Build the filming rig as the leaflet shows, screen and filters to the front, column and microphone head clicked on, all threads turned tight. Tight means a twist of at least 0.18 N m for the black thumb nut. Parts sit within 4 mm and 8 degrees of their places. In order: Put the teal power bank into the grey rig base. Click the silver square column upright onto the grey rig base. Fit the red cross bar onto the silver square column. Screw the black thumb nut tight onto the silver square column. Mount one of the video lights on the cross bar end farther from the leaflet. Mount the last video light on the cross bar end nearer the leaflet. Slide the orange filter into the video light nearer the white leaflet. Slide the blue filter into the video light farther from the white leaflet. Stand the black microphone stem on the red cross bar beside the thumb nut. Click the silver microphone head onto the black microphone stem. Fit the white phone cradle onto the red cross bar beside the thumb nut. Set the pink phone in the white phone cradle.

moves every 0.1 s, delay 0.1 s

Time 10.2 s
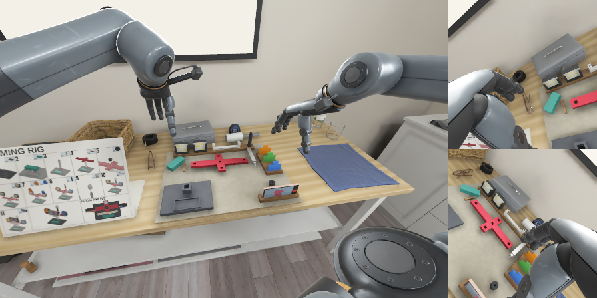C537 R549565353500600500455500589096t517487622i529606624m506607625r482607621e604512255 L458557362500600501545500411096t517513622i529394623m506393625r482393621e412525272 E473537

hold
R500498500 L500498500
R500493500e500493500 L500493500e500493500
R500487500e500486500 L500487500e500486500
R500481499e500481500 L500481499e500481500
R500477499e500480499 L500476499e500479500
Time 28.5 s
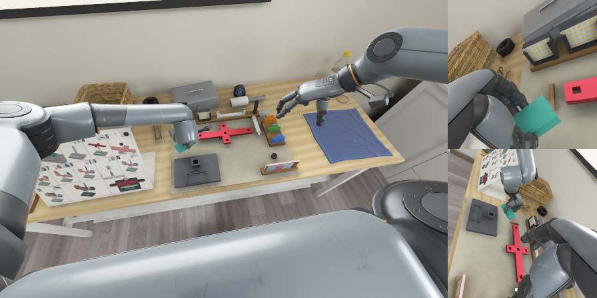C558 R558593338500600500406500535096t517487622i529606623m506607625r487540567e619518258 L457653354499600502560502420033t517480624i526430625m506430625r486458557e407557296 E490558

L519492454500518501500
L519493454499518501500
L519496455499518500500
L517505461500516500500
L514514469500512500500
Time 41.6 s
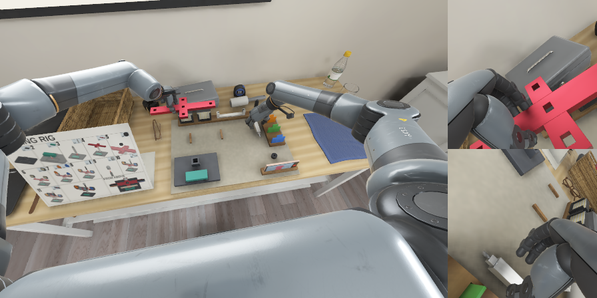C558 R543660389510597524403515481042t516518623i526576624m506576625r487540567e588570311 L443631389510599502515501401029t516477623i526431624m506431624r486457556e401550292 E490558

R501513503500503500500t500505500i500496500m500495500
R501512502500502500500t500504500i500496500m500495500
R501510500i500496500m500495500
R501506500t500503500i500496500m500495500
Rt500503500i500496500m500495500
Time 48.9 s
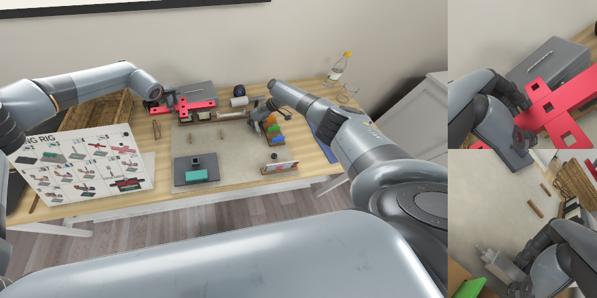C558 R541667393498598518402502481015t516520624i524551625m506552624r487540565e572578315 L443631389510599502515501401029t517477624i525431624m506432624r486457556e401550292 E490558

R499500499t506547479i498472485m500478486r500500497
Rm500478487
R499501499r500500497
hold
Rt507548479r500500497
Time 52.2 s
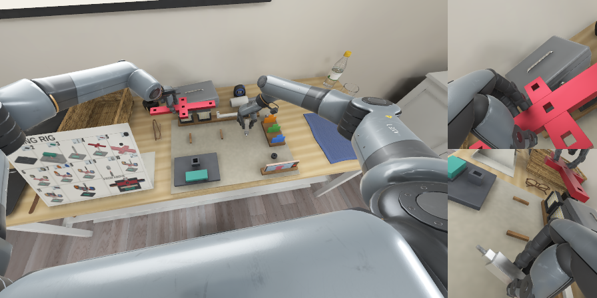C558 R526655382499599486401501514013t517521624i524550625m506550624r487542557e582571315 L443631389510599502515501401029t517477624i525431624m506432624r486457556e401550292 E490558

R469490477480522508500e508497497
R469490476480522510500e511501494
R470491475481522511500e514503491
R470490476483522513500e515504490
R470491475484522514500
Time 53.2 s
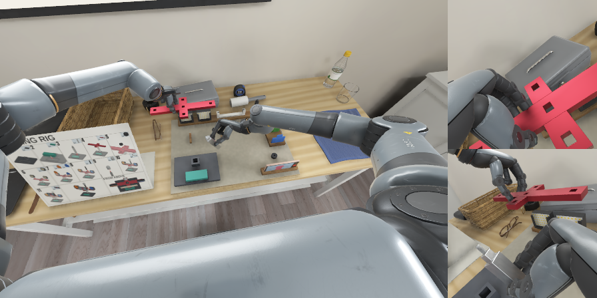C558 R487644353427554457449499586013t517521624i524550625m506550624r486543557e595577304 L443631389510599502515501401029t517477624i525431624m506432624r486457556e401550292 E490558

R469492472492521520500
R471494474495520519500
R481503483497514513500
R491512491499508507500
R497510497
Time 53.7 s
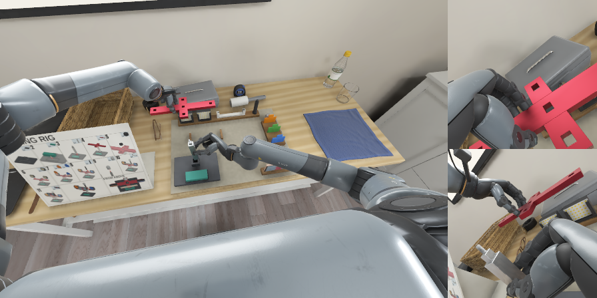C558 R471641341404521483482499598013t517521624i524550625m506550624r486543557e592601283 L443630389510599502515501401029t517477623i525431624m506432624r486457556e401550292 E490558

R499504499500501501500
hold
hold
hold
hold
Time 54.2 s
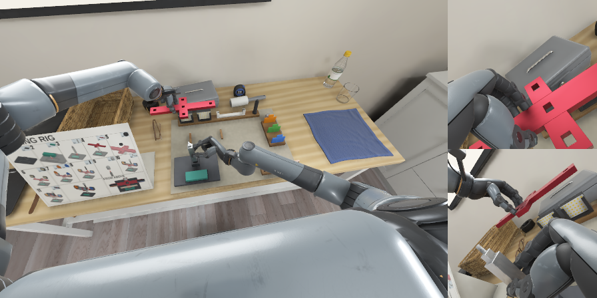C558 R470644340403518486485499599013t517521624i524550625m506550624r486543557e589606276 L443631389510599502515501401029t517477623i525431624m506432624r486457556e400550292 E490558

R500499499
hold
R500499499
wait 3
R501503500
R502506501
R501505501 Lt506456481i498523492m500522491
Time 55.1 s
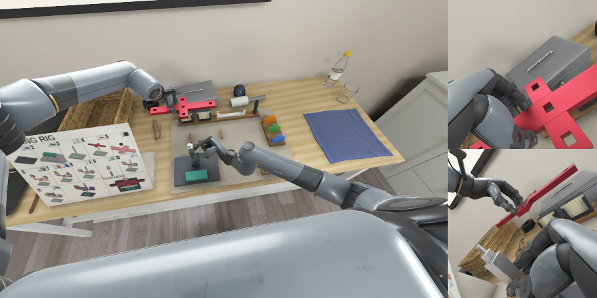C558 R470644340403518486485499599013t517521624i524550625m506550624r486543557e589606276 L443631389510599502515501401029t517477623i525431624m506432624r486457556e401550292 E490558

hold
R500500500
hold
R500501499
R500501499
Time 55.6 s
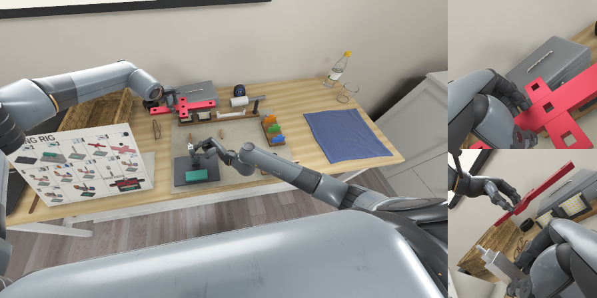C558 R470646341403518486485499599013t517521624i524550625m506550624r486543557e588607275 L443631389510599502515501401029t517477624i525431624m506432624r486457556e401550292 E490558

R501501500
R501501500
R500501499
R499502499
hold
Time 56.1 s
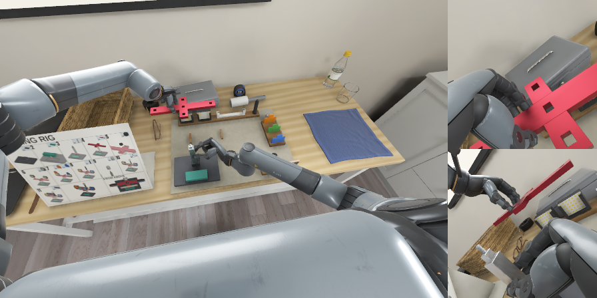C558 R470646341403518486485499599013t517521624i524550625m506550624r486543557e588608274 L443631389510599502515501401029t517477624i525431624m506432624r486457556e401550292 E490558

hold
hold
R501503499500500501500
R501508499500500502500
R501510499
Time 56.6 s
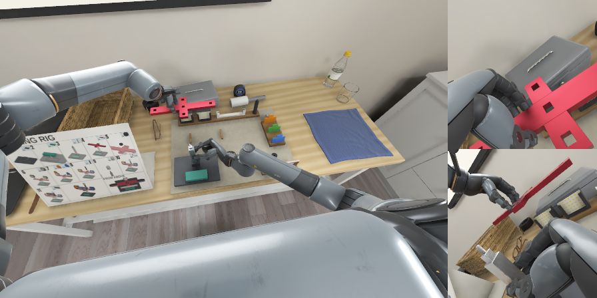C558 R470648341403517486485499599013t517521624i524550625m506550624r486543557e587609273 L443631389510599502515501401029t517477624i525431624m506432624r486457556e400550292 E490558

R500509499
R500506499
R501505500
R500506500
R500508499
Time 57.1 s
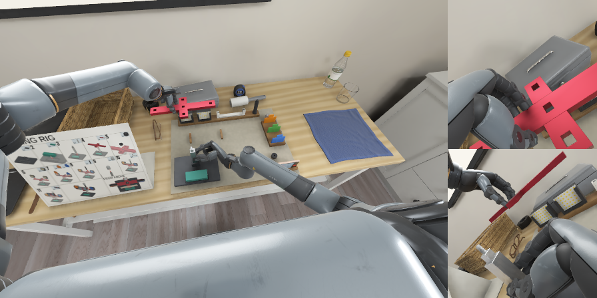C558 R471652341402516486485498599013t517521624i524550625m506550624r486543557e583613269 L443631389510599502515501401029t517477624i525431624m506432624r486457556e401550292 E490558

R501511499
R501514499
R501515499t505548478m500479486
R501516499
hold
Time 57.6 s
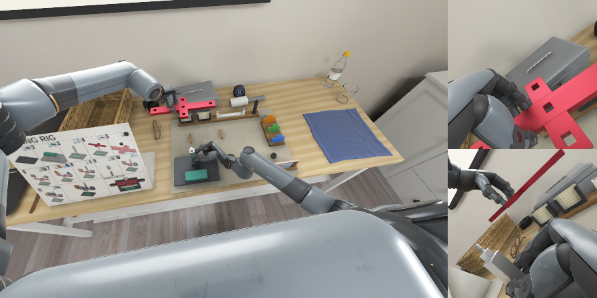C558 R470653342402515485485497599013t518521624i524550625m506550624r486543557e579615268 L443630389510599503515501401029t517477624i525431624m506432624r486457556e400550293 E490558

R500514499 L498501502
R500507499
R500499499
R500496499
R500494499
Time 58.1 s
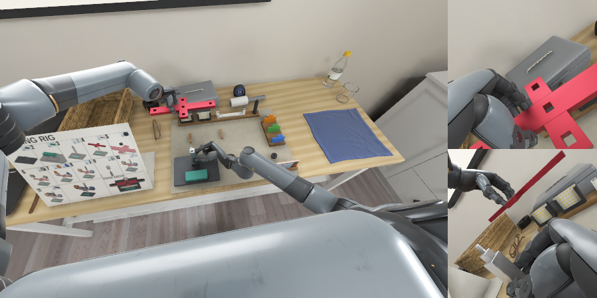C558 R471653341402516486485498599013t517521624i524550625m506550624r486543557e581613268 L443631389510599502515501401029t517477624i525431624m506432624r486457556e400550292 E490558

L501497499
hold
R500495499
hold
Rt505540486i498480491m500484490
R500497499t502514498i499493498m500494497
R500499499t500499500i500501500m500501500
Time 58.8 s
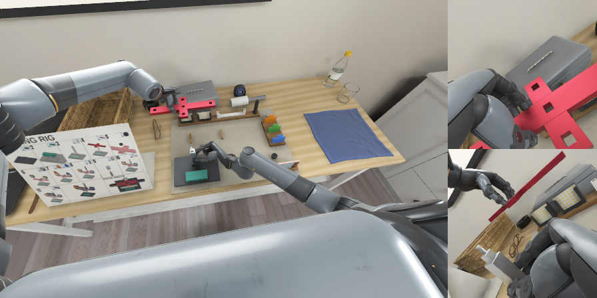C558 R471652340402517486485499599013t516521624i524550625m506550624r486543557e583613268 L443631389510599502515501401029t517477624i525431624m506432624r486457556e401550292 E490558

R500500499i500502501
Rt500499499i500503500m500502500
Ri500503500m500503500
R501500498t501498499i501509500m500508500r500499501
R501500497t502497500i502520499m500516500r500499505
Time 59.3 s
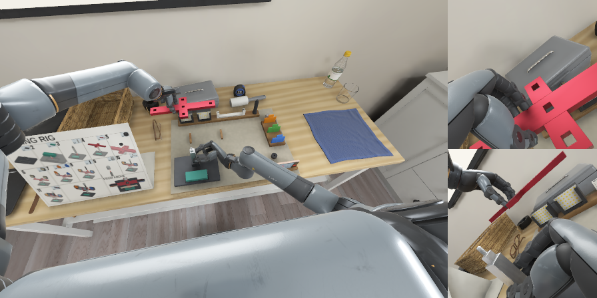C558 R470652341402516486485498599019t515517623i524551625m506553625r486543557e582613268 L443631389510599502515501401029t517477624i525431624m506432624r486457556e400550292 E490558

R501501496t501494500i503526497m500520500r500497507
R501501496t501491501i502522499m500520500r500498507
R501500496t500494500r500499505
R502500495t500498500m500507500r500500503
R501499495t500503500
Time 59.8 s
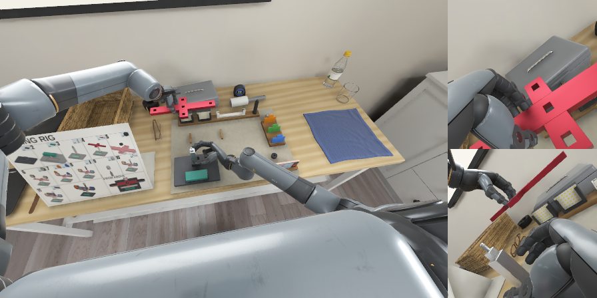C558 R471652339402517486485498599053t517509624i526579624m506577625r487540565e583613267 L443631389510599502515501401029t517477624i525431624m506432624r486457556e400550292 E490558

R500492497t500504500r500500501
R500485499t500504500
R501482500
R500481500
R500481500
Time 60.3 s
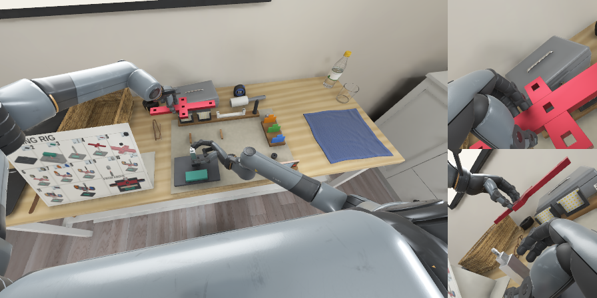C558 R471648338402517486485499599051t517513623i527580624m506580625r487540566e588610270 L443631389510599502515501401029t517477624i525431624m506432624r486457556e401550292 E490558

R501481500501499500500
R507485501501491497500
R514490503502482493500
R519496506503476491500e511467535
R522500507504473490500e503474530
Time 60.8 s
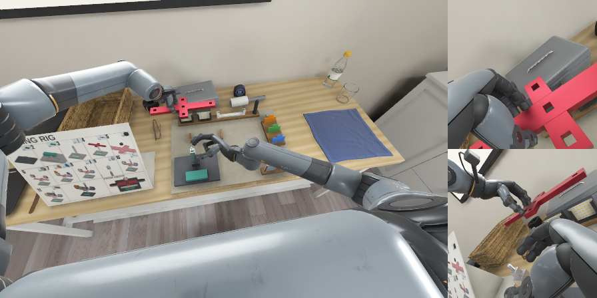C558 R474638338406522473472498596050t517513623i527580624m506580625r487540566e596598283 L443630389510599502515501401029t517477624i525431624m506432624r486457556e401550292 E490558

R523501507505471490500e496481526
R523502506507471491500e490486526
R522502505508470492500
R521502504508470492500
R521502504509471493500
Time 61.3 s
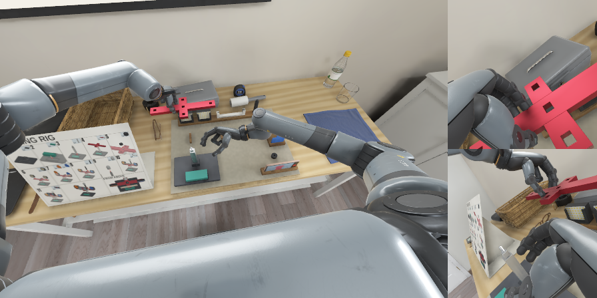C558 R487640340437541434427498568050t517513623i527580624m506580625r487540566e593588297 L443630389510599502515501401029t517477624i525431624m506432624r486457556e400550292 E490558

R521503503510471494500
R521502503511471496500
R520502502511470497500e472489522
R520503501511470498500e473488520
R521503502511471499500
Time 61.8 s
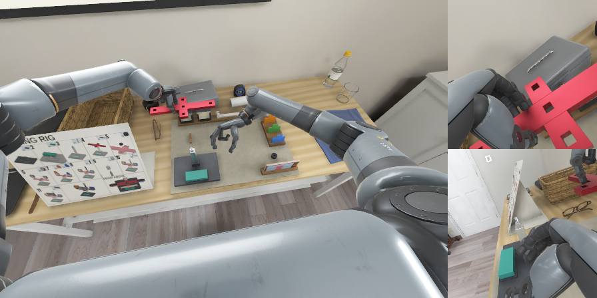C558 R501642342483560422402498520050t517513623i527580624m506580625r487540566e580583309 L443630389510599502515501401029t517477624i525431624m506432624r486457556e400550292 E490558

R521503501511471500500
R521502500511470501500
R521502499511470503500
R522503499511471504500 L501497499
R522503499510471505500 L502491494
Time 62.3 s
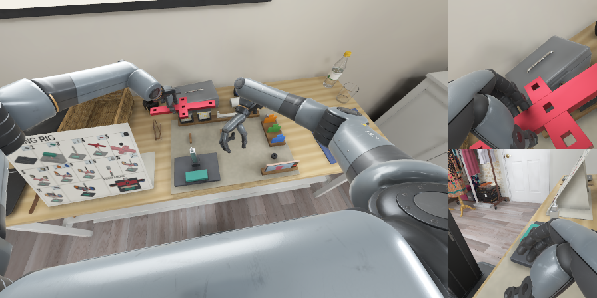C558 R514643343522575438406499465050t517513623i527580624m506580625r487540566e570579315 L443631389510599502515501401029t517477624i525431624m506432624r486457556e401550292 E490558

R523503499509471506500e502492503 L504485487
R523503499509471507500 L507487474
R524502499508471507500 L510492461500501500500
R524502499507472508500 L512494455
R525502499506472509500 L512494454
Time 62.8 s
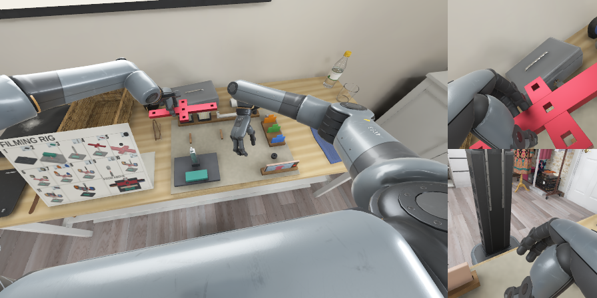C558 R527646344538587470439500421050t517513623i527580624m506580625r487540566e573576316 L446626378510599503515501401029t517477624i525431624m506432624r486457556e395545287 E490558

R525503499504471510500e516487500 L513495453
R525503500503471510500e517484500 L513495453499501499500
R525503501502472510500e518489496 L513495453
R526503500501472511500e520493493 L512495453
R526503501500472511500e520493492 L512496456499501500500
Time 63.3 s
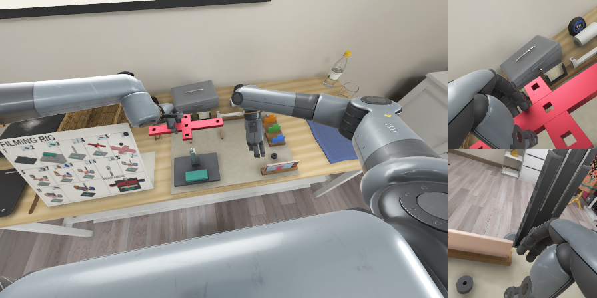C558 R541648345530595497490500401050t517513623i527580624m506580625r487540566e583570314 L453624353510599503514501401029t517477624i525431624m506432624r486457556e386539278 E490558

R525503501499474510500 L511497462
R515501501499484506500 L507498478
L502499493
R500501500500499500500 L499500500
hold
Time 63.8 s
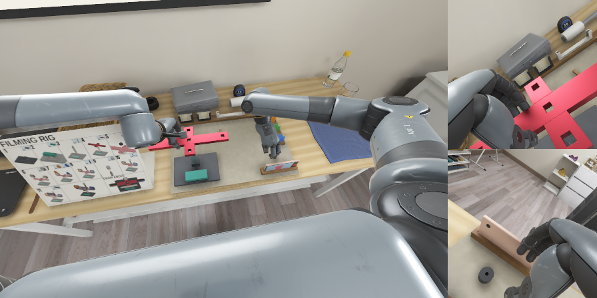C558 R550648346515599505526501403050t517513623i527580624m506580625r487540566e590568311 L457622337510599502513501401029t517477624i525431624m506432624r486457556e383538274 E490558

hold
hold
R500499500
hold
L500499499
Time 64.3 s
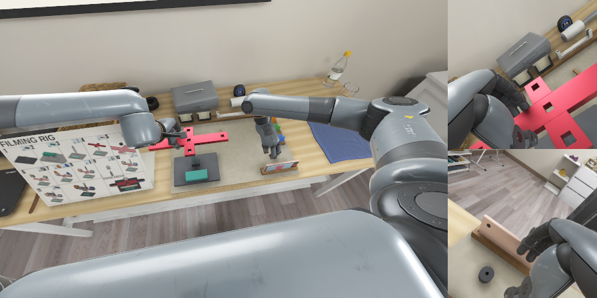C558 R550649346516599505526501403050t517513623i527580624m506580625r487540566e590568311 L457622337510599502513500401029t517477624i525431624m506432624r486457556e383538274 E490558

hold
R500500499
hold
hold
R511502501498488504500 L501506498
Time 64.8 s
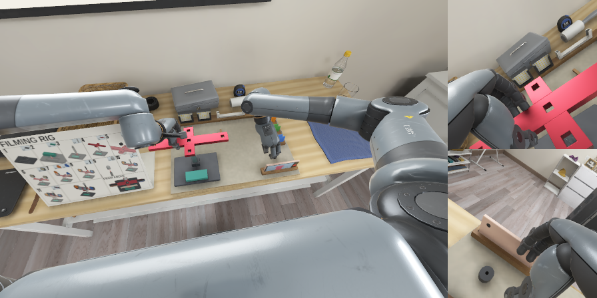C558 R550649346516599505526501403050t517513623i527580624m506580625r487540566e590568311 L457622337510599502513500401029t517477624i525431624m506432624r486457556e383538274 E490558

R522506502497476508500 L501513496
R526512502496473509500 L501510496
R523518502495476508500
R514522502497485505500 L501499499
R504522501
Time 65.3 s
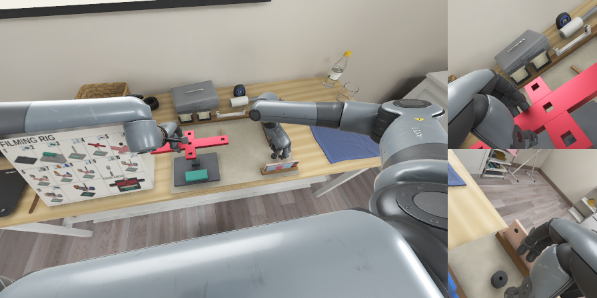C558 R560654347502600502559500419050t517513623i527580624m506580625r487540566e595567308 L458626336510599502513500401029t517477624i525431625m506432624r486457556e384540274 E490558

R499514500
hold
R500500499
hold
hold
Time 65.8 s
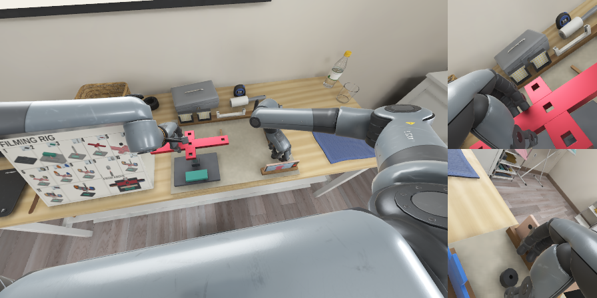C558 R561660347500600501563501422050t517513623i527580624m506580625r487540566e594570308 L458626336510599502513500401029t517477624i525431625m506432624r486457556e384540274 E490558

hold
L499499500
R499500501 L499499500
hold
R500499500
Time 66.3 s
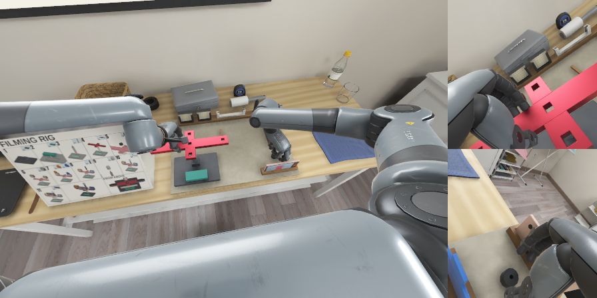C558 R560660348500600501562501422050t517513623i527580624m506580625r487540566e594570308 L458626336510599502513500401029t517477624i525431625m506432624r486457556e384540274 E490558

hold
hold
L500504500
L500508500
L500508500
L500507500
